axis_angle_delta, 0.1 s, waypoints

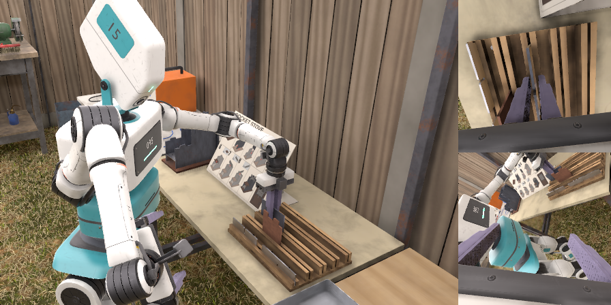R 329 -359 348, -9 90 -42, 45 -34 -83, 128. L 496 234 71, 0 0 -100, 72 70 0, 15. Base. Camera 613 -1091 951, -19 88 -44, 98 22 2

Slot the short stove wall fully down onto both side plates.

right position: 0.0 0.0 0.0; rotation: -0.65 0.76 -0.11 0.8
left position: 0.0 0.0 -0.3; rotation: -0.50 -0.87 -0.03 0.2; gripper: 0.0
base: 0.0 0.0 0.0
